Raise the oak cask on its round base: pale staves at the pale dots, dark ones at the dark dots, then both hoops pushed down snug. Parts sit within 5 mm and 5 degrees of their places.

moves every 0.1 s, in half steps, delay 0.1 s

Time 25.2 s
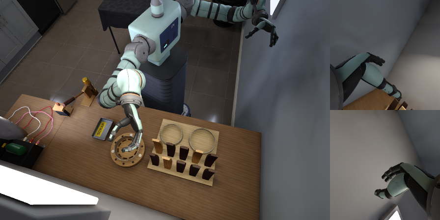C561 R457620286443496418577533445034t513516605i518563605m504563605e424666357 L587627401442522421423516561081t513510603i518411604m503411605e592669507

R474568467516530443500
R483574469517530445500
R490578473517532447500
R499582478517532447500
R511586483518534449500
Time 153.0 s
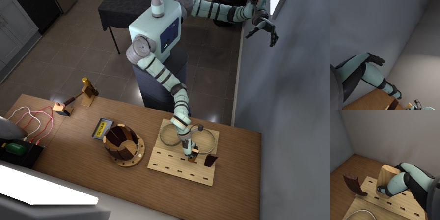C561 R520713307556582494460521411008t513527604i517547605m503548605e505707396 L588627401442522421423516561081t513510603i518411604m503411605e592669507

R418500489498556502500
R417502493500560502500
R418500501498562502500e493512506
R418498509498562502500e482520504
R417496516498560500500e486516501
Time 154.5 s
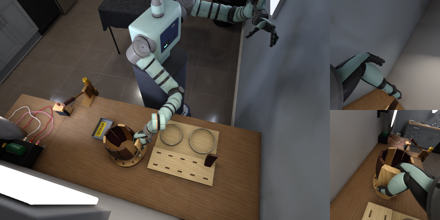C561 R450713315490583445412518543008t513527604i517547605m503548605e500707390 L588627401442522421423516561081t513510603i518411604m503411605e592669507

R447508518
R472514510
R489508506500500502500
R499500504
hold
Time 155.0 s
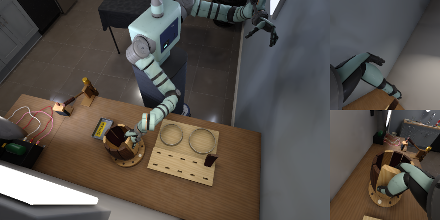C561 R443715317489583445413518545008t513527604i517546605m503548605e497710390 L588627401442522421423516561081t513510603i518411604m503411605e592669507

hold
hold
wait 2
R499498504
hold
hold
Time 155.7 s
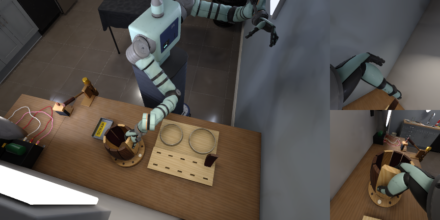C561 R443716317489583445413518545008t513527604i517546605m503548605e497710390 L588627401442522421423516561081t513510603i518411604m503411605e592669507

hold
R497496503500500498500
R494498501497500497500
R492502500497500495500
R492504500497500495500
R492508502
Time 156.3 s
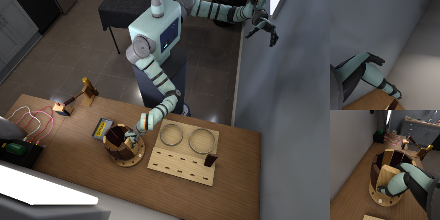C561 R441717316492582444413522545008t513527604i517546605m503548605e497710389 L588627401442522421423516561081t513510603i518411604m503411605e592669507

R495514503
R498516502
R500518502
R498516500
R498514498t497514496m501497499
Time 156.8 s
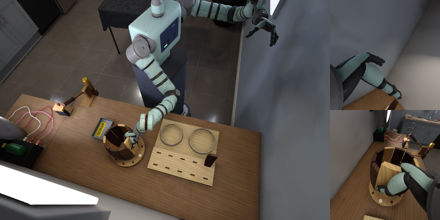C561 R441720317492582443413522545008t516526604i517545605m503547605e496712391 L588627402442521421423516561081t513510603i518411604m503411605e592669507

R498514498
R498512500
R498512500
R498510500
Rt496515495i500495498
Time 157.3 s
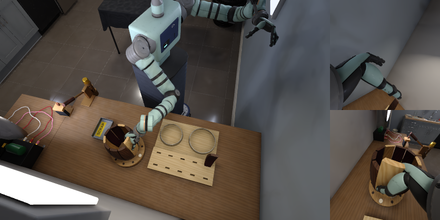C561 R441722317492582443413522545008t515525605i517545605m504547605e496713391 L588627401442521421423516561081t513510603i518411604m503411605e592669507

R498506500
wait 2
R498502500
R498498500
R498494500
R498492500
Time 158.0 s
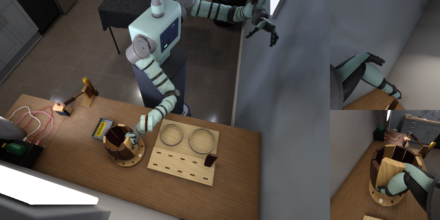C561 R441722317492582443413522545008t512526604i518545605m504548605e496712391 L588627401442522421423516561081t513510603i518411604m503411605e592669507

hold
hold
Rt501515495
hold
R501494504
R500482502
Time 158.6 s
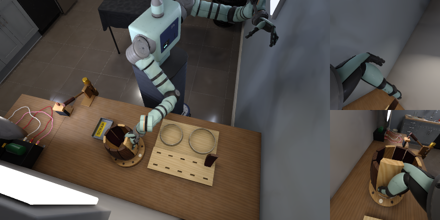C561 R441721317492582444413522545008t511526604i518545605m504549606e496712391 L588627401442522421423516561081t513510603i518411604m503411605e592669507

R500468502t502514495
R504464501
R510468500e506486491
R518478498500500498500e505490497
R523490495498500498500t503514496m500494498e509492502
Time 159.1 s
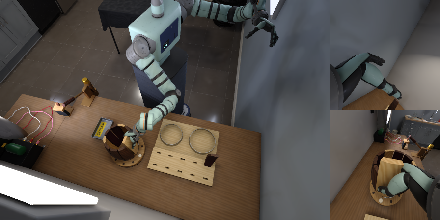C561 R443714316492582444413522545008t511527604i518546605m504549606e498708388 L588627401442522421423516561081t513510603i518411604m503411605e592669507

R516496497
hold
hold
hold
R497492505500504502500
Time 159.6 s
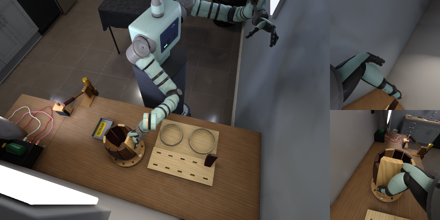C561 R446714315493582443413523544008t513527604i518546605m504548606e499708389 L588627401442522421423516561081t513510603i518411604m503411605e592669507

R493490508501510506500
R492506510503516512500
R490524510501518516500
R491530508501514512500
R495526505501508504500
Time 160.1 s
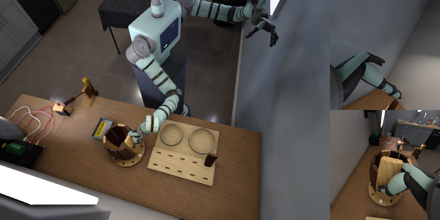C561 R444717317478581446418514555008t513527604i518546605m504548606e498710391 L588627401442522421423516561081t513510603i518411604m503411605e592669507

R497512505
R499500504500500500500
hold
R498496502
hold
R494498501
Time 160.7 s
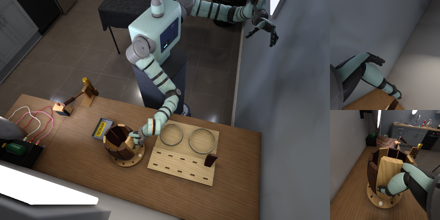C561 R443720317476581446419513557008t513527604i518546605m504548606e497711391 L588627401442522421423516561081t513510603i518411604m503411605e592669507

R488500503
R484504503
R482506504500500502500
R486512503
R495518503
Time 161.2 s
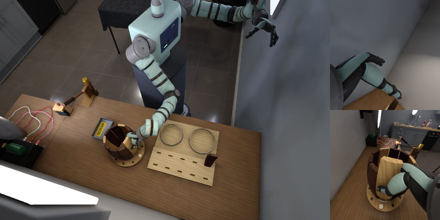C561 R439723317475581447419513557008t513527604i518546605m504548606e495713391 L588627401442522421423516561081t513510603i518411604m503411605e592669507

R498516502
R498512502
R499508504
R499506504
R498504502
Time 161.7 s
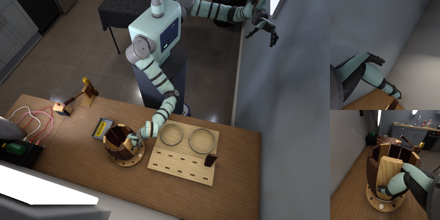C561 R439727317475581447419513557008t513527604i518546605m504548606e495714393 L588627401442522421423516561081t513510603i518411604m503411605e592669507

R498504502
R498502502
R500502502
hold
Rt502514495m499494497
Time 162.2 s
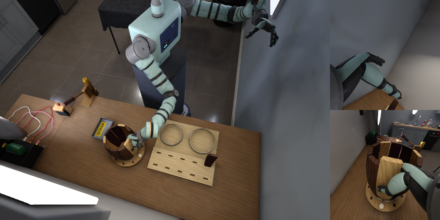C561 R439728317475581447419512557008t513527604i518546605m504548606e494715393 L588627401442522421423516561081t513510603i518411604m503411605e592669507

hold
hold
R498504502
R498510502
R499512504
R499512504
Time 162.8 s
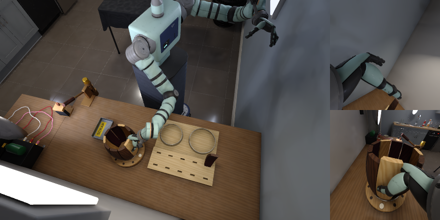C561 R439731317475581447418512557008t513527604i518546605m503548605e494716394 L588627401442522421423516561081t513510603i518411604m503411605e592669507

R498510502
R498506502
R498502502
hold
hold
hold
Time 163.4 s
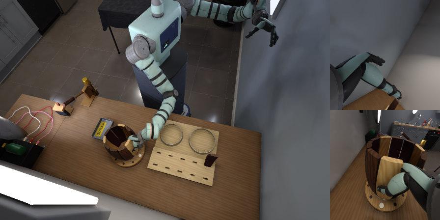C561 R439733317475581447418513557008t513527604i518546605m503548605e493716394 L588627401442522421423516561081t513510603i518411604m503411605e592669507

Rt501511497i500496499m501496498
R498496500t500504499i500499499m500498499
Rt500499500i500501500m500501500
Rt500499500i500501500
Rt500498500i500502500m500502500
Rt500498500i500503500m500503500
Rt500495500i500507500m500508500
Rt500491500i500512500m500510500
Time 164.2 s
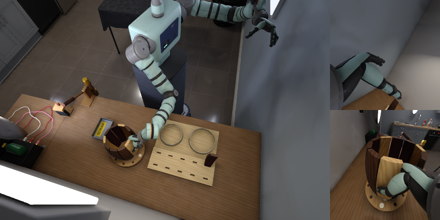C561 R439733317475581447419513557014t513524604i518549605m503551605e493716394 L588627401442522421423516561081t513510603i518411604m503411605e592669507

Rt500494500
Rt500498500
Rt500502500i500502500m501500500
R499482504t500499500i500503500m501503500e497500497
R497462505t500498500
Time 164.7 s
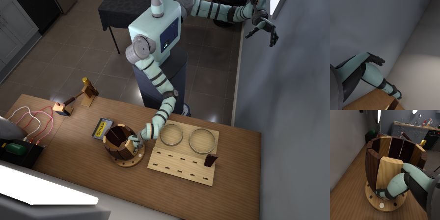C561 R439732317475581447419512557029t513518604i518560605m503560605e493716394 L588627401442522421423516561081t513510603i518411604m503411605e592669507

R495434503
R495408503m500501500
R495400505500498500500
R501406504
R521428493502492500500
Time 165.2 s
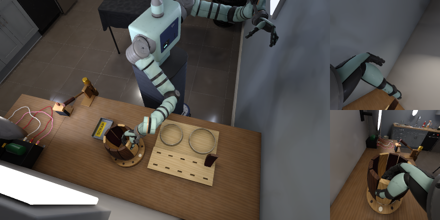C561 R438711318476581447418513556034t512516604i518562605m504563606e497707386 L588627401442522421423516561081t513510603i518411604m503411605e592669507

R547454480503484497500e516472488
R571476470507470494500e518480500
R587492465513454493500
R590500462515444495500
R592504462515442495500
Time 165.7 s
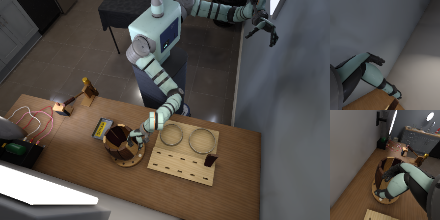C561 R457703310494586449406513532034t512516604i518563605m504563606e502701386 L588627401442522421423516561081t513510603i518411604m503411605e592669507

R592506464515442495500
R592508464518442496500e505488495
R595508465518440500500
R595508465516440501500
R598506471517442503500
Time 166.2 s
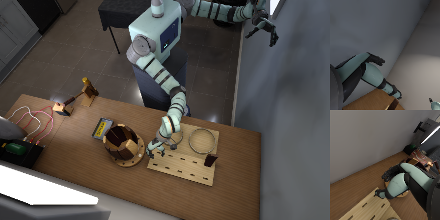C561 R484706300519593469403513479034t512516604i518563605m504563606e504697384 L588627401442522421423516561081t513510603i518411604m503411605e592669507

R599504477515442505500
R601500484513440505500
R604496496514440507500
R602492509514442509500
R602486519512442510500
